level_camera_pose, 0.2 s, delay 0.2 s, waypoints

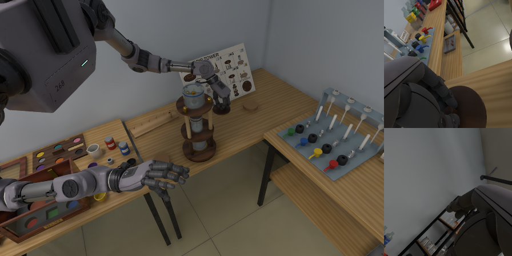R -96 521 331, 83 49 -25, 53 -84 9, 96, tips 15 -12 123, 26 105 124, 5 106 125, -16 106 122, -40 102 103. L 82 764 954, 0 100 0, -77 0 64, 7, tips 15 -36 124, 21 -58 125, 5 -58 124, -12 -42 56, -28 -39 51. Base. Camera 925, -7 69 72, 100 10 0
R476630333583549475553416509096t500500500i500500500m500500500r500500500l500500500 L520691489500600500423500564007t500500500i500500500m500500500r500500500l500500500 B500500500

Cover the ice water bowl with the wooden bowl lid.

R476630333583550474554416509096 L518666484499600500445500583000t502482493i499510496m500509496
